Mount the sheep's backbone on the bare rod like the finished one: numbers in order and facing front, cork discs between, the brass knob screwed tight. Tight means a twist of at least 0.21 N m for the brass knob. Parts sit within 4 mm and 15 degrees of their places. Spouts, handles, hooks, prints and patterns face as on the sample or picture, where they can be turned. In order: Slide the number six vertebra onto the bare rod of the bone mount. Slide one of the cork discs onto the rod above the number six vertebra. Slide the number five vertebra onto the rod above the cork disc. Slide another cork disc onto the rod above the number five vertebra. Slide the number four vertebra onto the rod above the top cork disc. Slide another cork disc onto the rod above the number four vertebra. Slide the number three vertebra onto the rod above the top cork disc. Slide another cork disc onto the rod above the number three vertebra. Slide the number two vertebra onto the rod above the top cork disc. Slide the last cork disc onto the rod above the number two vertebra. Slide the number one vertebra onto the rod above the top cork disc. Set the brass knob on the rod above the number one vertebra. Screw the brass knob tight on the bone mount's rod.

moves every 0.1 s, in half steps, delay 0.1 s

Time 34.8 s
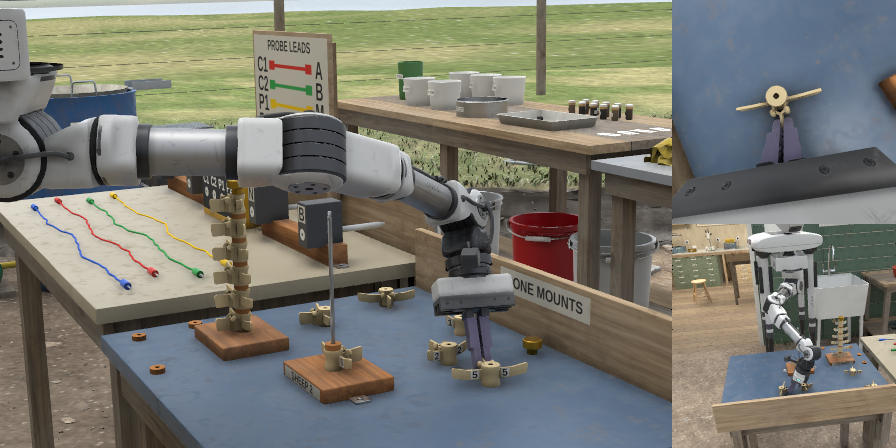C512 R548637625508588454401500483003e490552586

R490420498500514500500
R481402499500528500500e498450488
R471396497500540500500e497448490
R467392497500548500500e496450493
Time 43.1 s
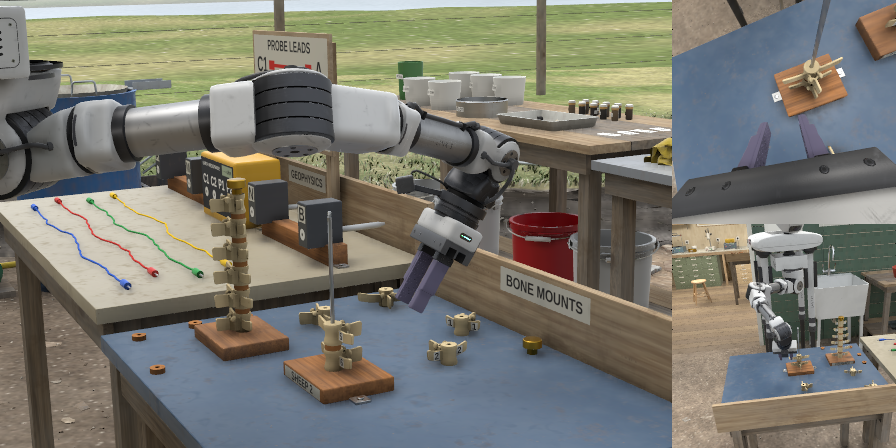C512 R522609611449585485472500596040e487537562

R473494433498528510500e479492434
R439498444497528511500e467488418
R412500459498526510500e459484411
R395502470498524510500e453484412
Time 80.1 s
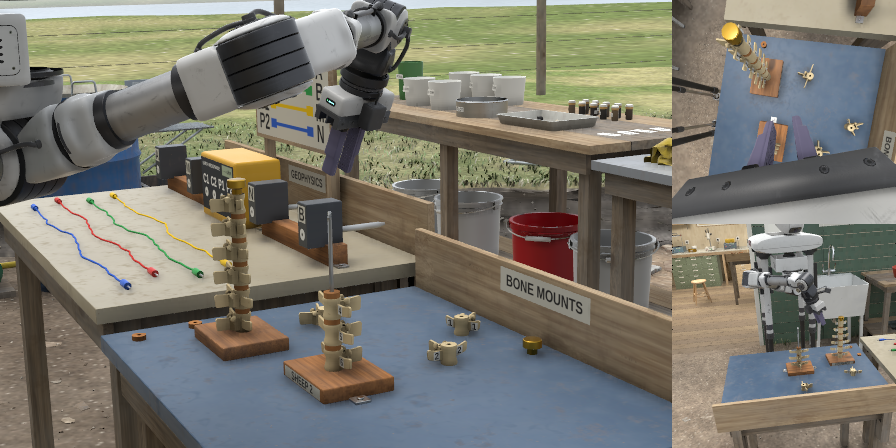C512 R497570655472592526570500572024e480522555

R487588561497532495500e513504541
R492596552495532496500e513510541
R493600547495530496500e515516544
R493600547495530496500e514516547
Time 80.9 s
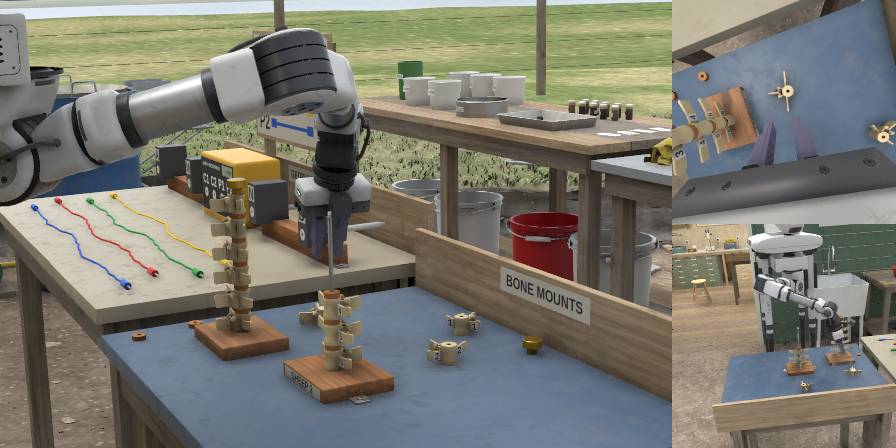C512 R492609679490595528594500534024e487527577

R496572518497512499500
R498552508499506498500
R501534502
R500518500
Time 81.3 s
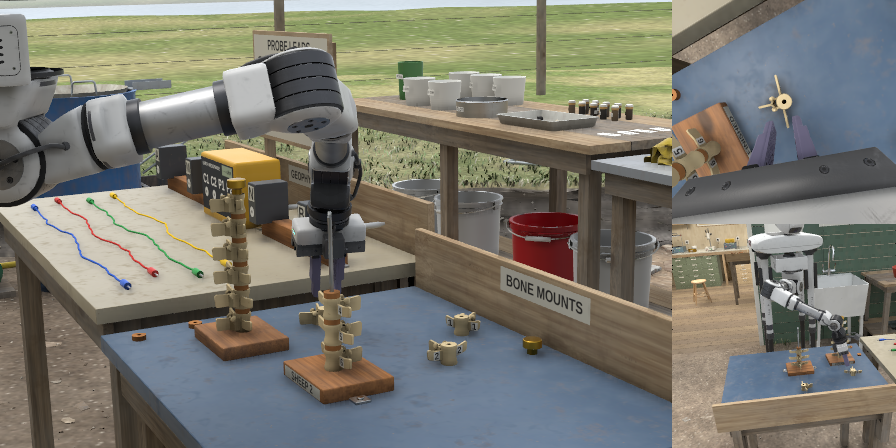C512 R491625684493596527597500524024e488533585

R500506500
R500502500
hold
hold
hold
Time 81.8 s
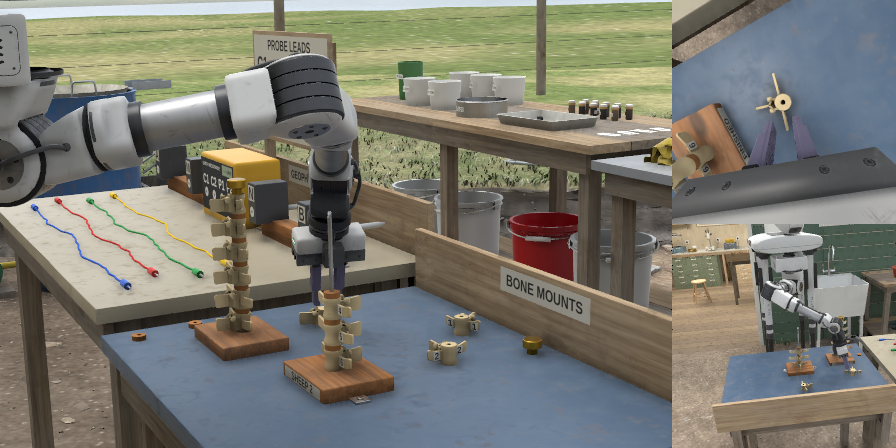C512 R492628684494596527597500523024e489535585

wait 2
R500506500
R500514500
R500528500501498502500
R500538500501496502500
R500536500e502516508
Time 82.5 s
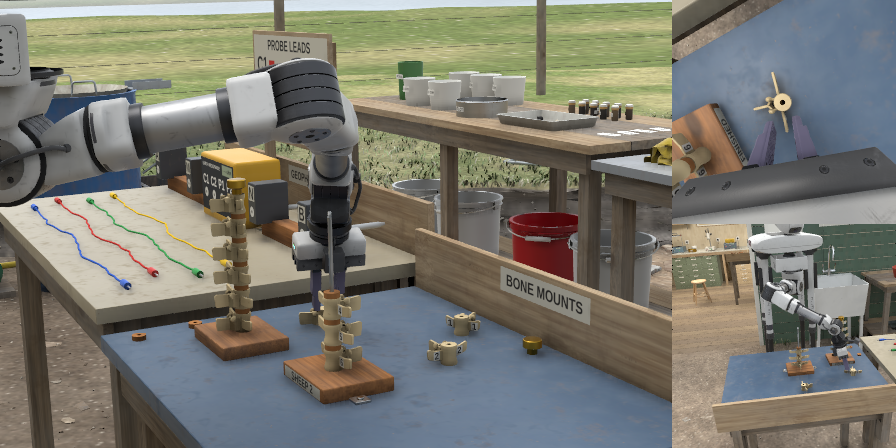C512 R492630684494596527597500524024e489537585

R500528500
R502518499
R502510499
R501504502
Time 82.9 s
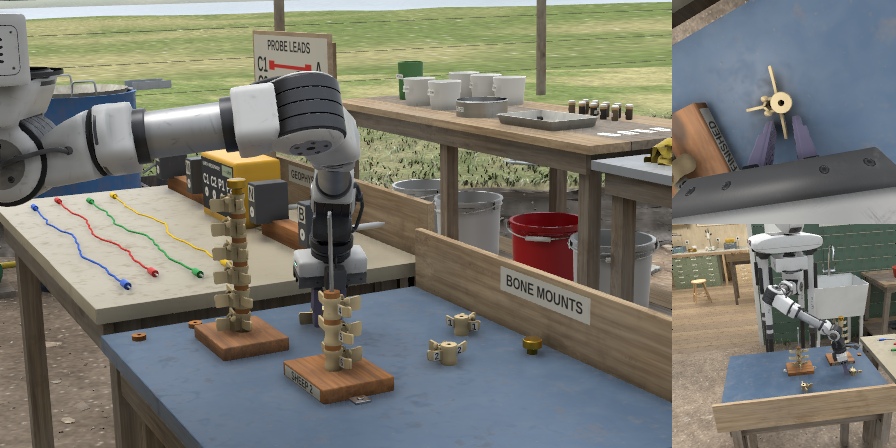C512 R492637684492596527597500525024e489540587

hold
hold
R499500498500500500476
hold
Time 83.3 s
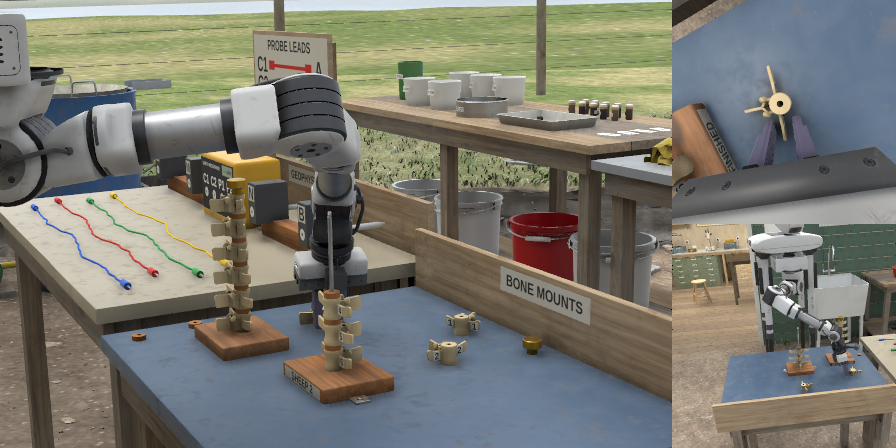C512 R492638684492596527597500525024e490541587

hold
hold
hold
hold
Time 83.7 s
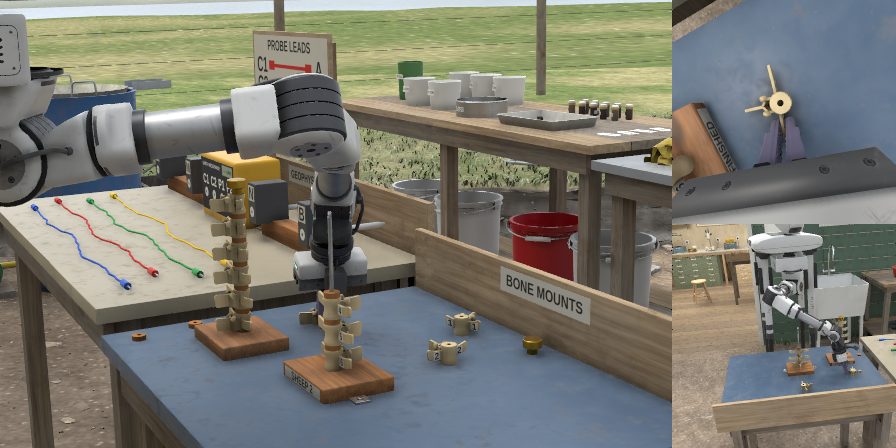C512 R492638684492596527597500525004e490541587

hold
hold
R500488500
R500474500500498500500
R500448496500486500500
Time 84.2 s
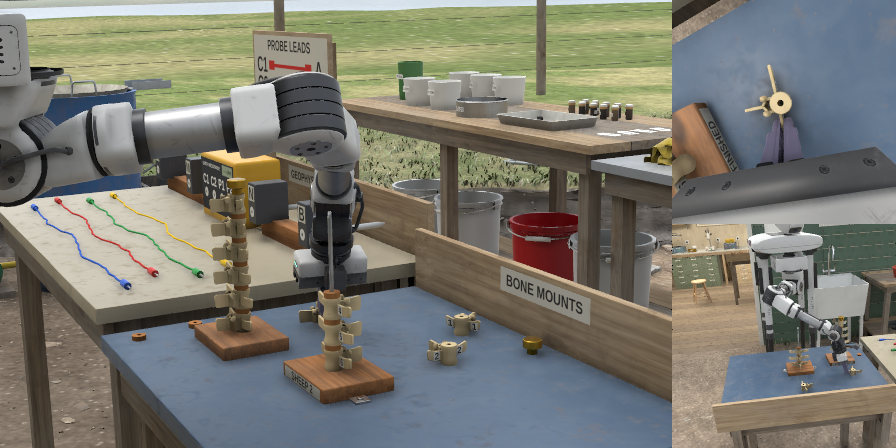C512 R492636684492596527597500525003e489540587

R502428490500472500500
R501426486500458500500e497478477
R499438480498448501500e498486483
R500446479498444501500e499494485
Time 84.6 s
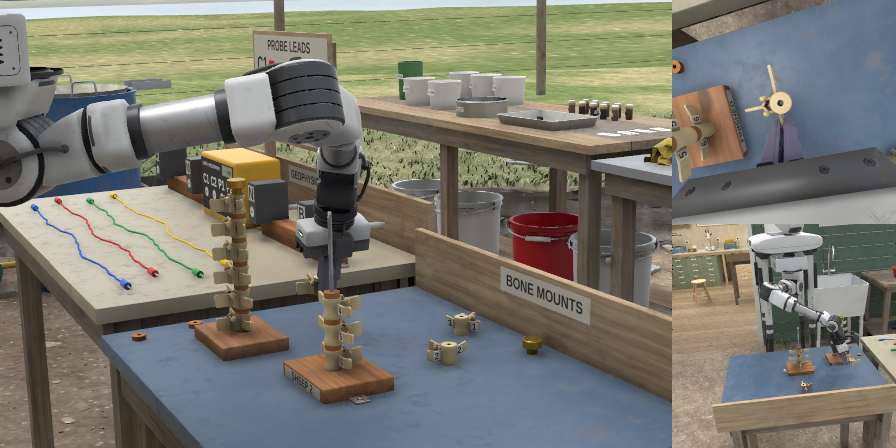C512 R492622681487596525588500548003e489536582

R500450479500442500500
R500452479500442500500
R501452481500442500500
R501452481500444500500e499494503
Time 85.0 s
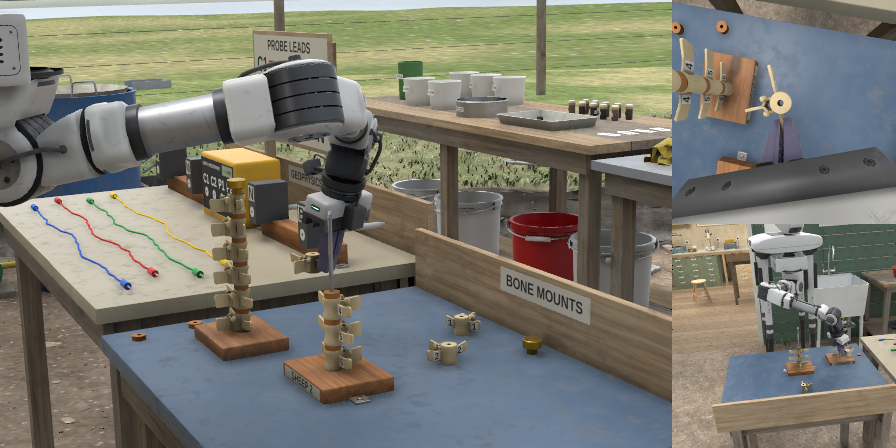C512 R492611677478596517560500580003e489535580

R500452479500444500500e498488505
R500452479498442501500e498486508
R500452479498442501500e498488513
R500452479500442500500e497484511
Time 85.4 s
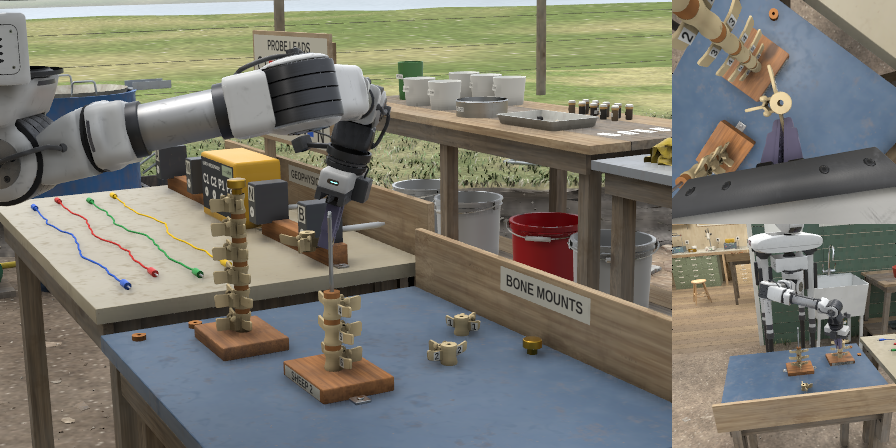C512 R492601672473596506522500598003e488533580

R500452479500442500500
R500450479500444500500
R500452479498444501500
R500452479498442501500
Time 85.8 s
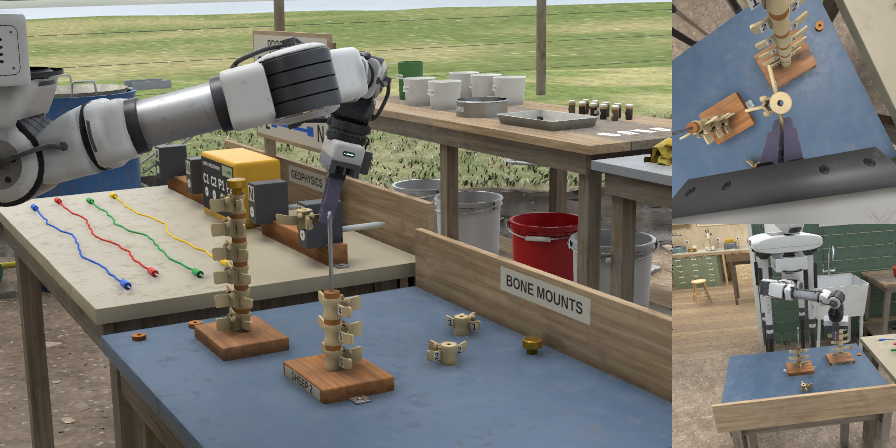C512 R492590668473596495479499598003e488530582

R499454478500442500500e495478507
R501456477500444500500e494476501
R500456475500444500500e495480503
R500458475500442500500e495482498
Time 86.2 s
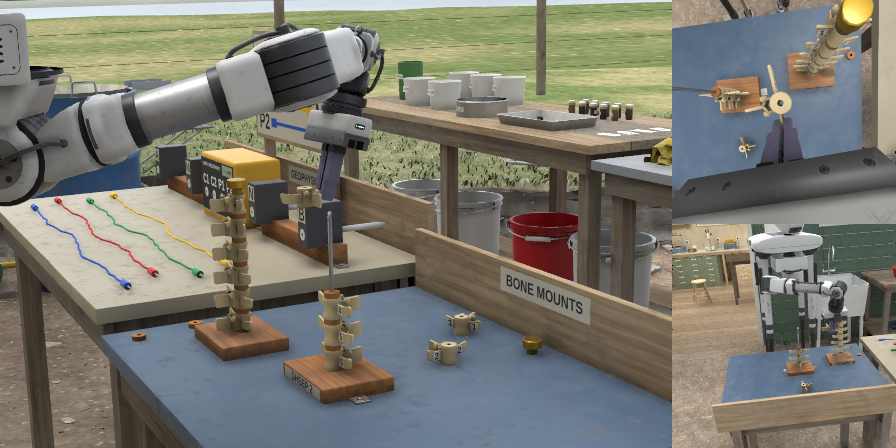C512 R492580663478596484440499580003e487526584

R502462474498442501500e495482498
R501464472498444501500
R500466470500444500500
R500470466500444500500
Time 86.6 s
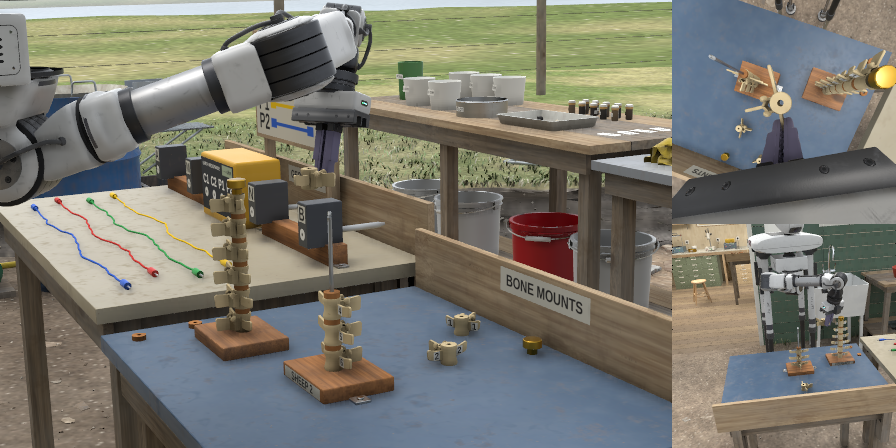C512 R492572657486596476412500548003e486523583

R501474463500442500500e495488469
R501482459500442500500e493484465
R501486456500444500500e484466457
R501494452498444501500e483470450
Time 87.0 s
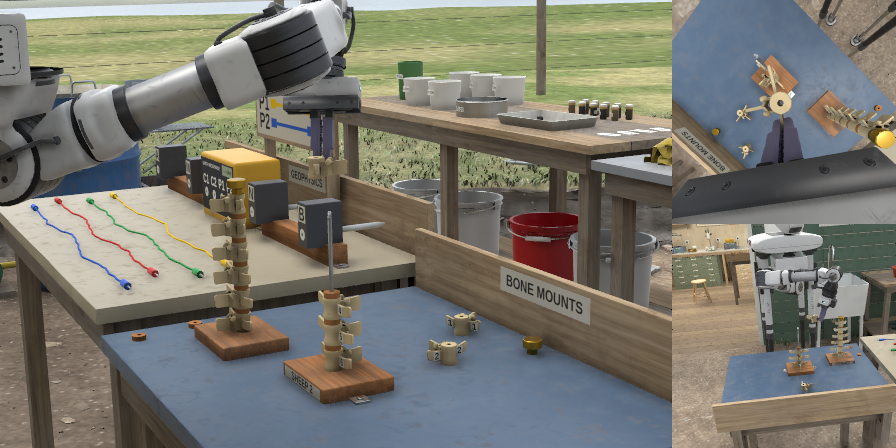C512 R492567649498596473400500507003e485520576

R502500449498444501500e489492445
R500512450500446500500e494512442
R501522454500452500500e494516446
R500526470500468500500e498520462
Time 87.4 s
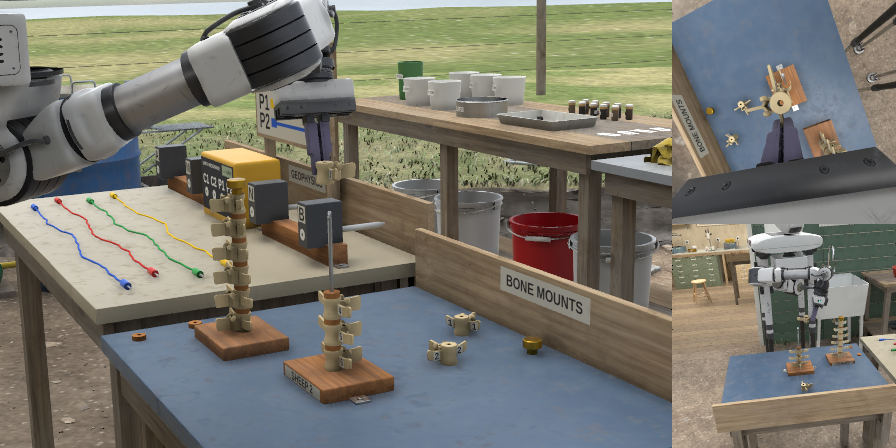C512 R492568638509596474406500467003e482518564

R500528487498484501500e502518483
R501522497
R500512500500500500500
hold
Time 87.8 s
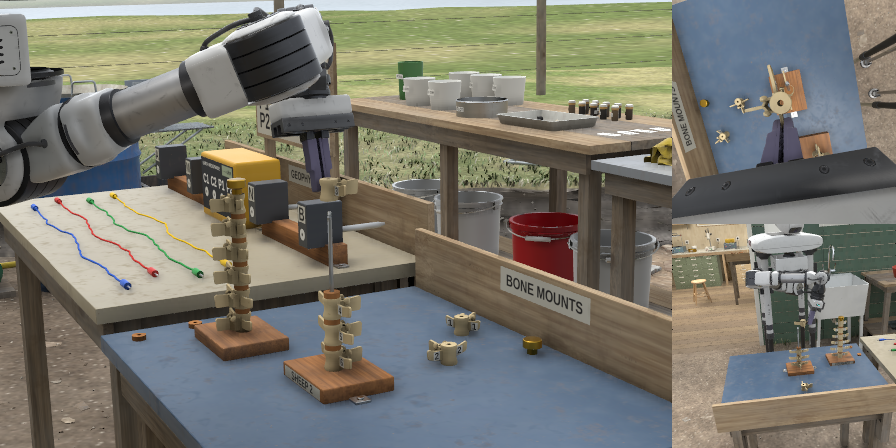C512 R493573635512596475410500456003e482521559

hold
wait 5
R501500497
R502502492
R502502483
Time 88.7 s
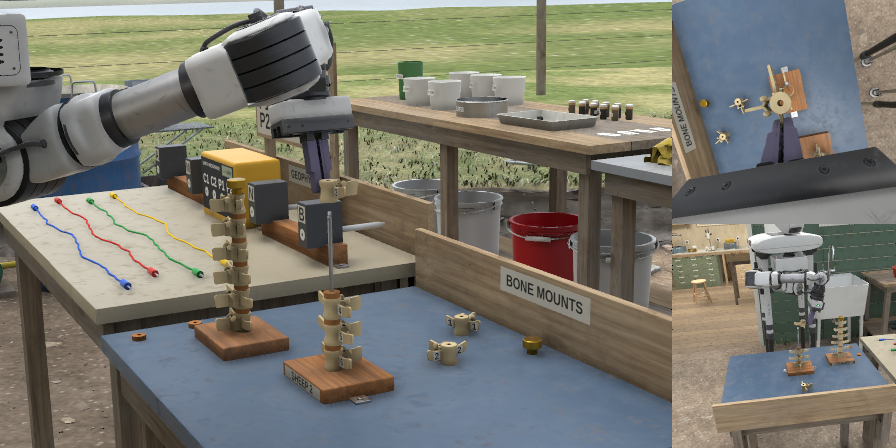C512 R493573635512596475410500456003e482521559

R500502475
R499502473
R500504475
R500504484
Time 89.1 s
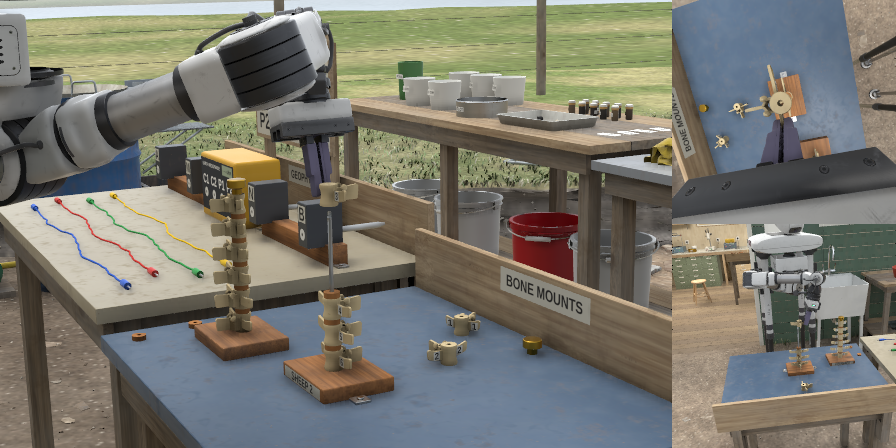C512 R493574630512596475410500457003e480522555

R501504493
hold
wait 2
R500502500
R500504500
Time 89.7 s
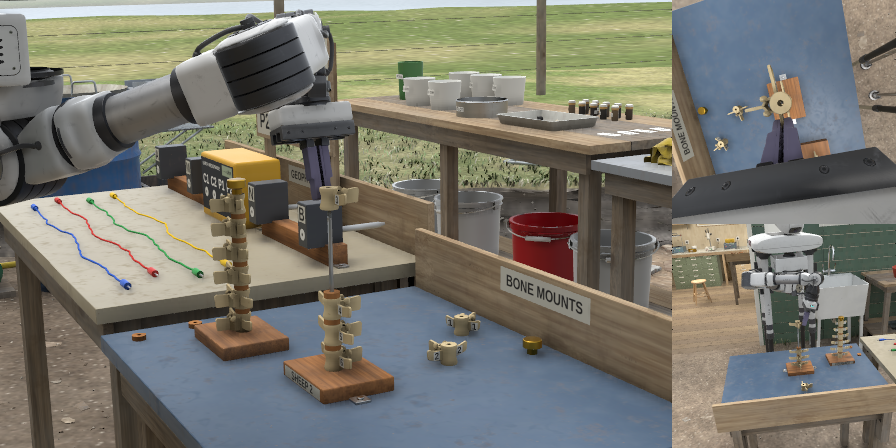C512 R493575628512596475410500457003e480523552

R500504500
R500504500
R500506500
R500508500
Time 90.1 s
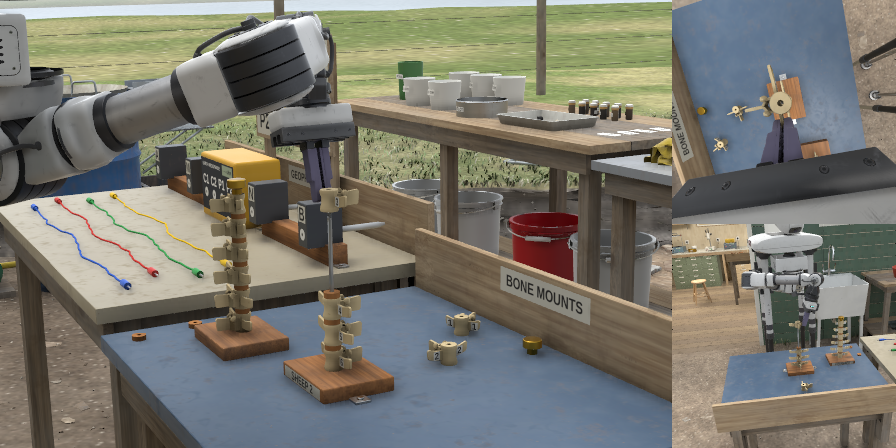C512 R493576628512596475410500457003e480523552

R500510500
R500510500
R500508500
R500506500
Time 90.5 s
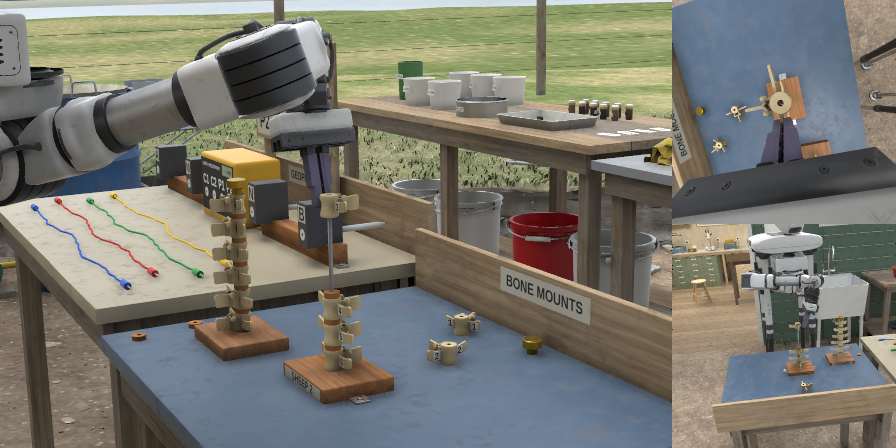C512 R493578628512596475410500457003e480524552

R500504500
hold
hold
R500512500e499498498
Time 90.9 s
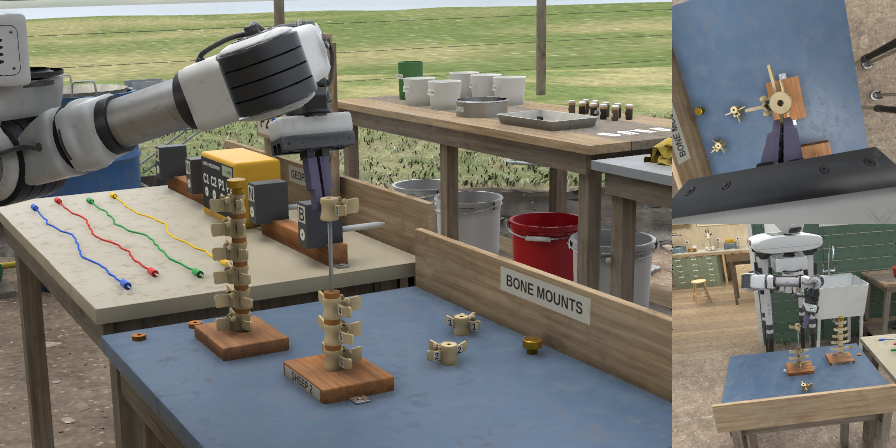C512 R493578628512596475410500456003e480525552

R500526500
R500546500e503508501
R500564500e500498500
R500576500e503504505
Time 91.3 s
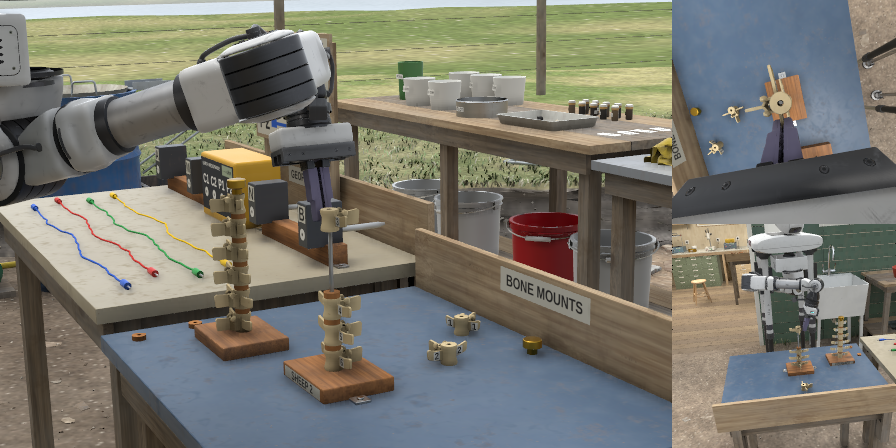C512 R493584628512596475410500457003e481526552

R500580500e508524502
R500568500e510532502
R500550500e507524501
R498528501
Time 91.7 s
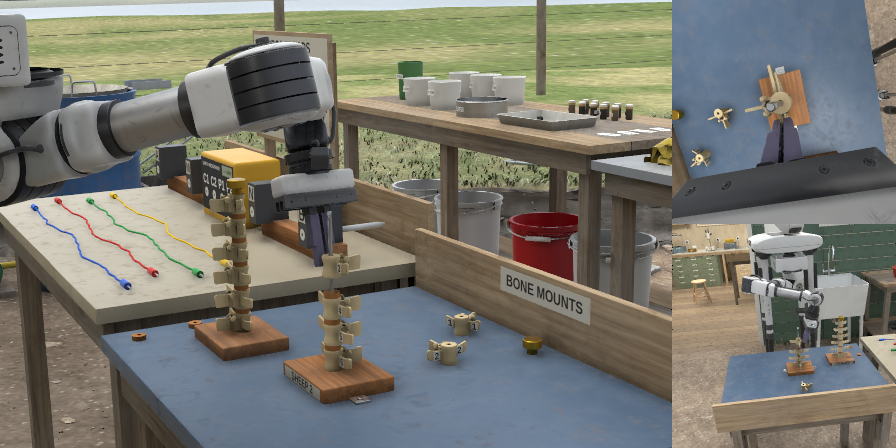C512 R493600628512596475410500457003e482530553

R500512500500498500521
hold
hold
R500500500
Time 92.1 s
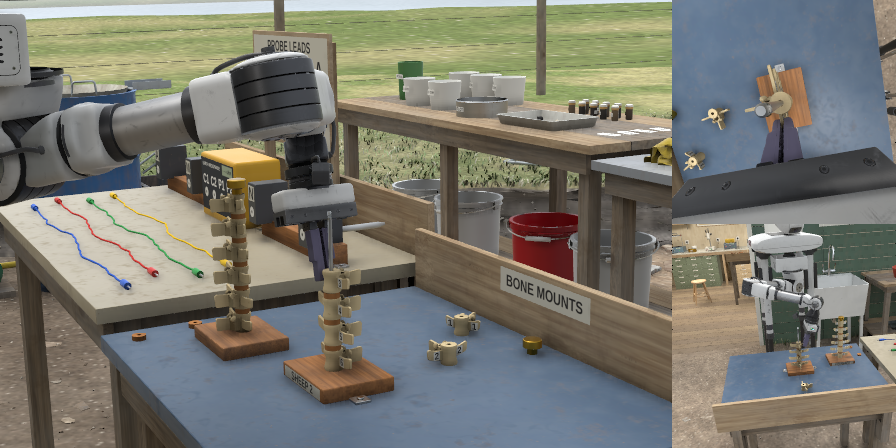C512 R493604628512596475410500456003e483531553

hold
hold
hold
hold
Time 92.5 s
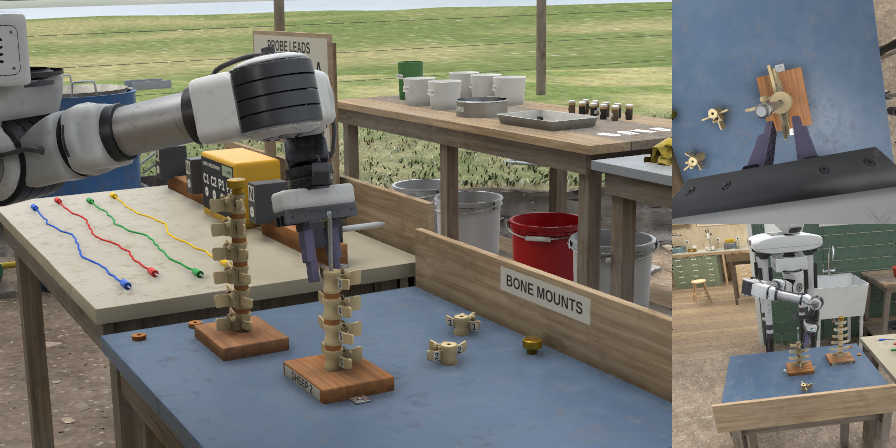C512 R493604628512596475410500456024e483531553

R497492506
R492478515
R487454527500498500500
R484432534499494498500
R485410531496482497500e494450526
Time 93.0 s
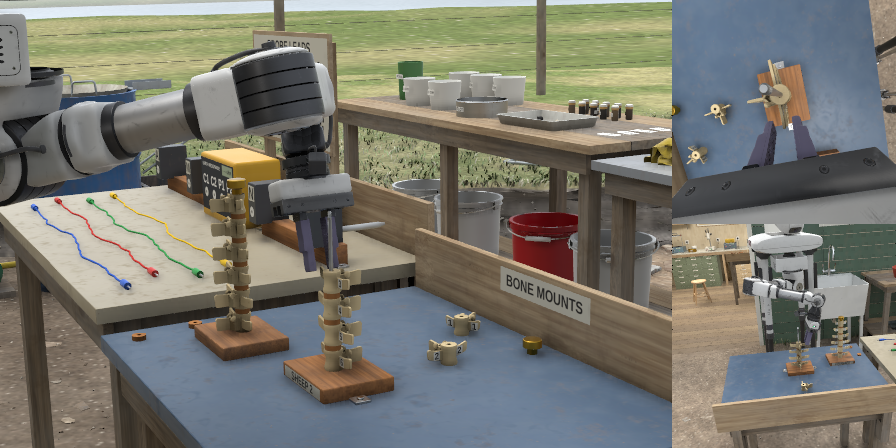C512 R491599631512596475411500455024e483529556

R487396523494468497516e488442520
R488390520494460497500e484444517
R484396525493458495500e485448519
R467410540494454494500e488454533
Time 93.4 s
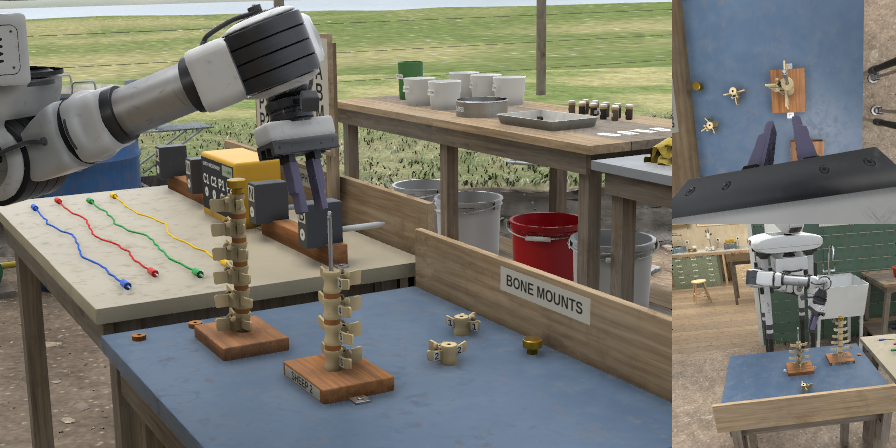C512 R488578637520595476422500438024e481518561

R451426558494450492500e493460551
R437450570494450492500e496468568
R431472578495454491500e497476579
R428490582496458493500e497482588
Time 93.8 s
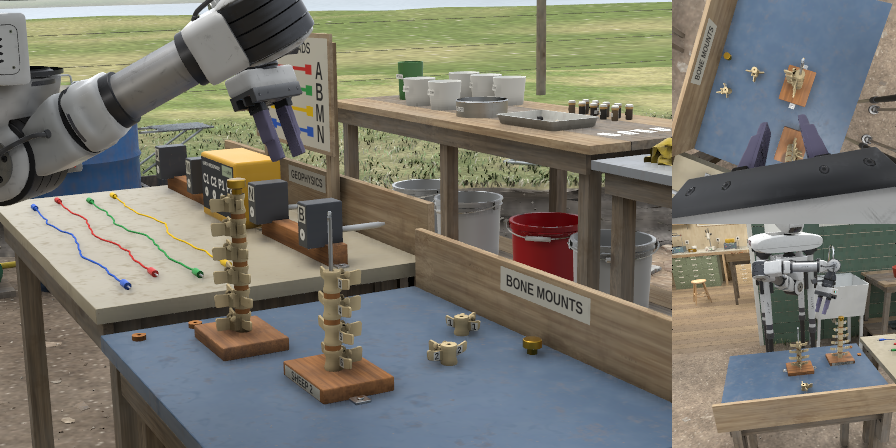C512 R479561649533592481449501414040e479509571

R426498583496458493500e494486591
R423500582498460492500e490488592
R422500583499460494500e483490591
R423502584501458493500e488512597
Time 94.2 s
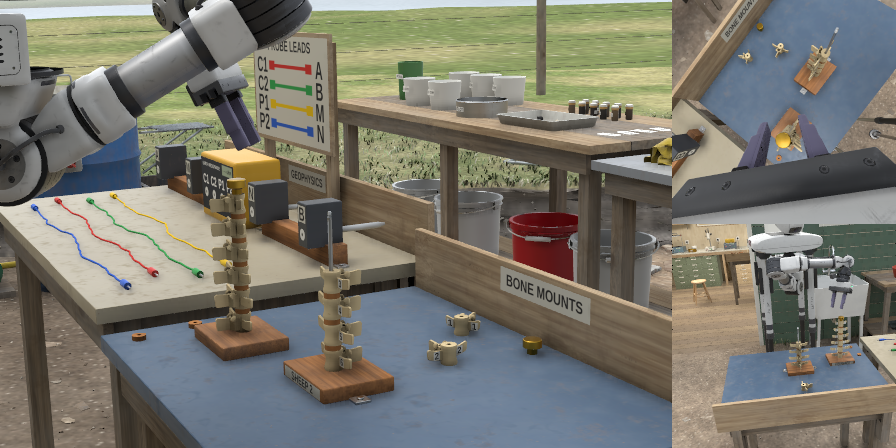C512 R463560666543590490478500403040e478506591

R424506583501458493500e492530600
R428520582502454492500
R431538575502450490500
R443564560503448489500
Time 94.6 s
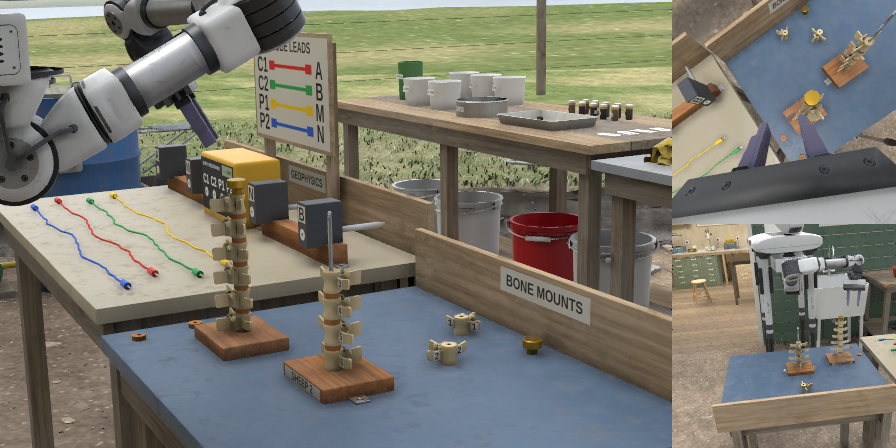C512 R447562684549587505510500400040e476510611

R459586542504448491500e503536530
R479602525505450493500e514540509
R490608510503454494500e523546497
R496612502504458495500e526552489
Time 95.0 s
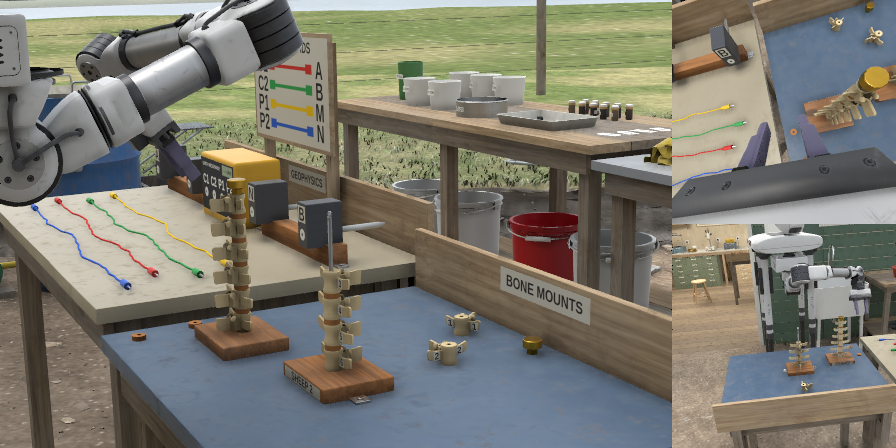C512 R437579695550583526546500411040e475517620

R500612500506460494500e527552483
R502612499506460494500e526554481
R502610499506462494500e525554482
R499606498505466497500
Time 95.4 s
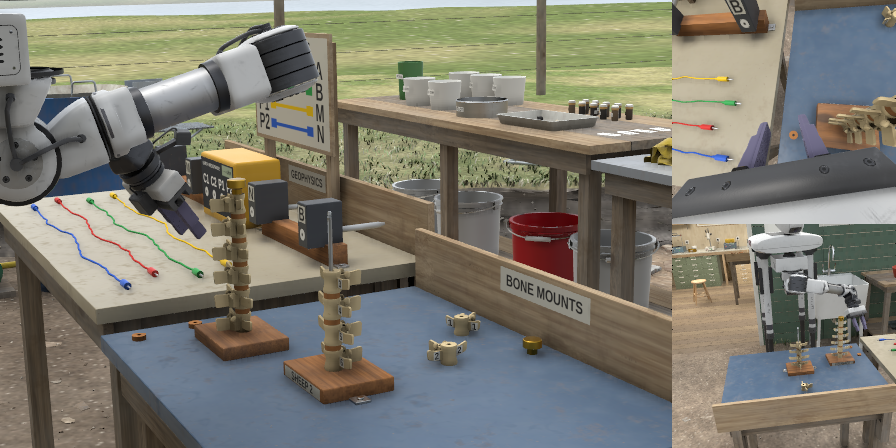C512 R437603695543579543571500430040e481528618

R499598498504472498500
R499580498504482498500
R500558500502492499500
R500536500
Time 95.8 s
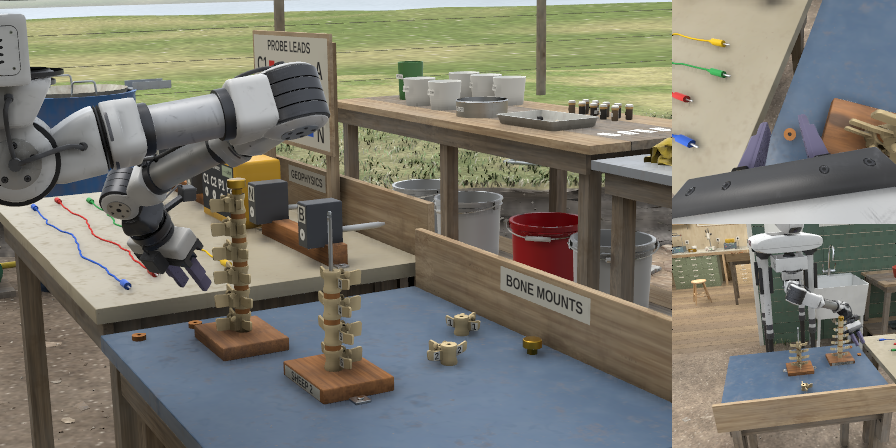C512 R437624695534577554584500446040e484540616

R500520500
hold
hold
hold
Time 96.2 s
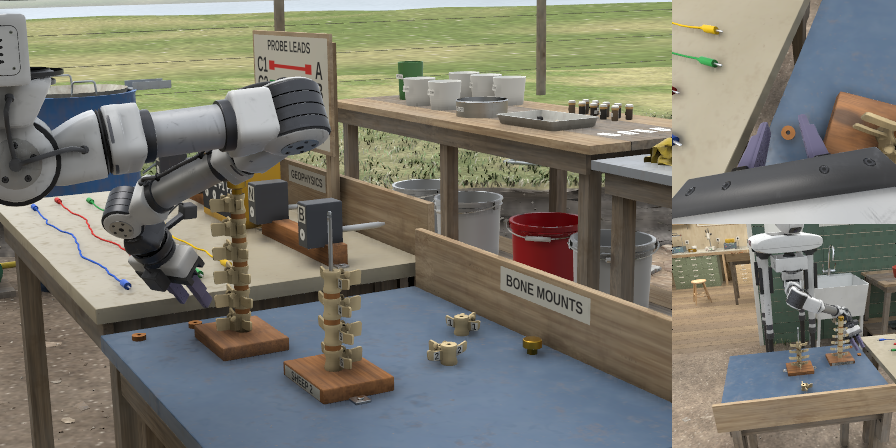C512 R436629695534577554584500446040e484544617

hold
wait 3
R500506500
R501514502
R501526502
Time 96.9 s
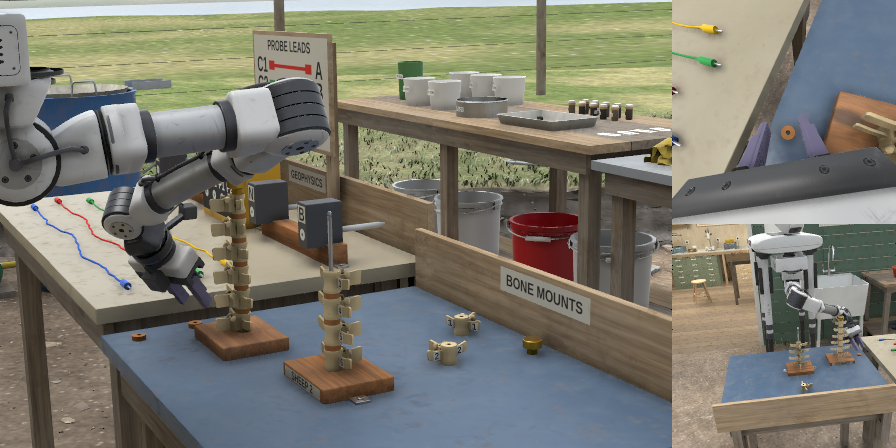C512 R436630695534577554584501446040e484544617

R500534500
R500532500
R500526500
R500516500
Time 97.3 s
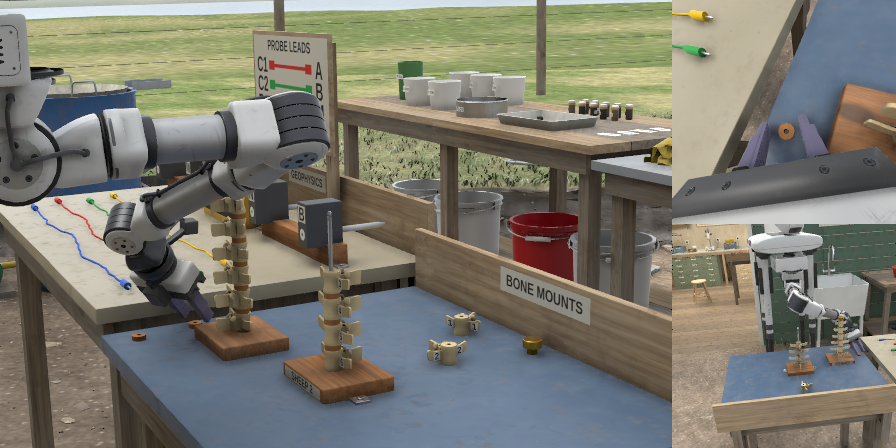C512 R437636695534577554584501446040e483549618

R500508500
hold
hold
R500500500500500500460
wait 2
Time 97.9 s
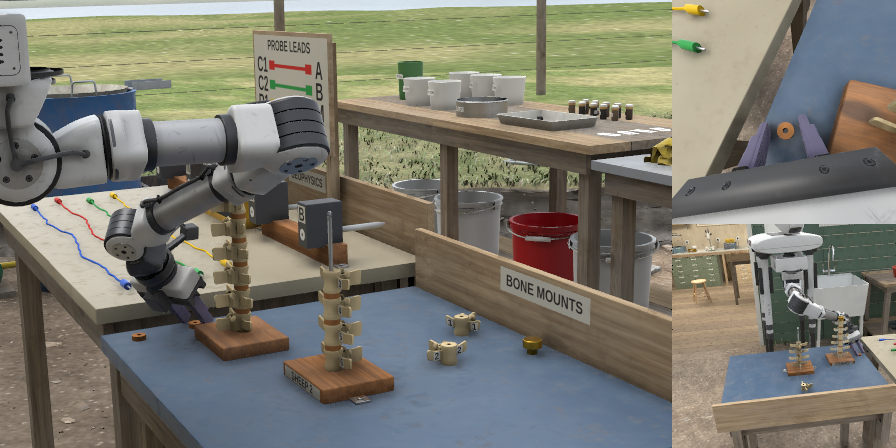C512 R437638695534577554584501446040e483551618

hold
hold
hold
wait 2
R500490500
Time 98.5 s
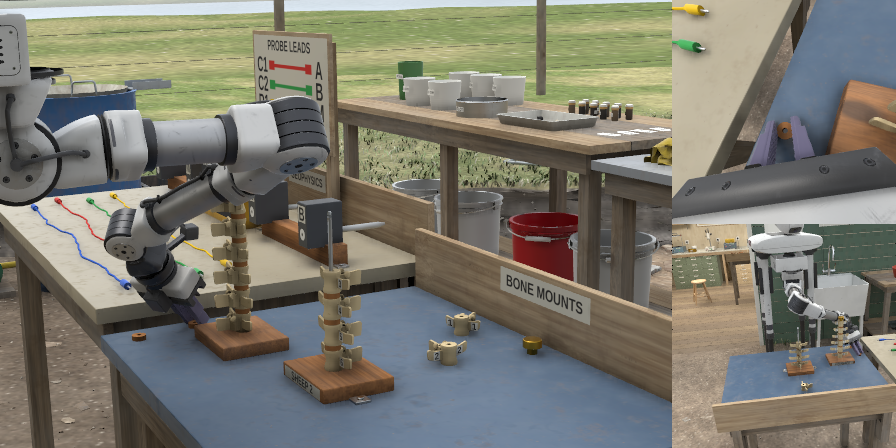C512 R437638695534577554584501446021e483551618

R500474500
R500446500
R500420500500504500500
R500400500500510500500e499432489
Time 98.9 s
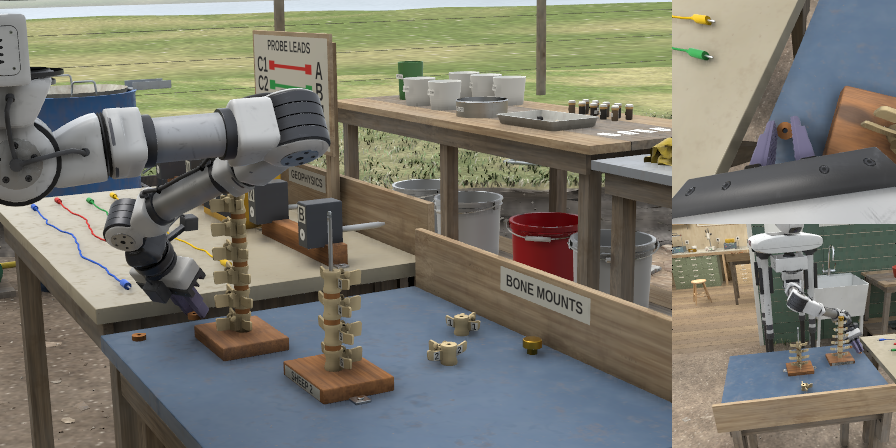C512 R437632695534577554584501446021e484546617

R500392500500514500500e494426492
R500390500500516500500e491428491
R500390500500518500500e487434493
R500390500500518500500e486444494
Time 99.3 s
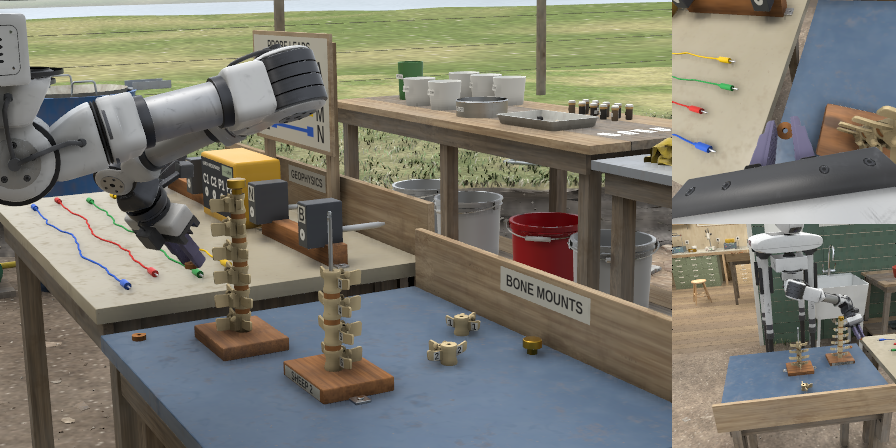C512 R437609695539577551579501439021e482531615

R500388500500518500500e497474490
R504388498500518500500e494482494
R508392494500520500500e489464492
R517394482499524498500
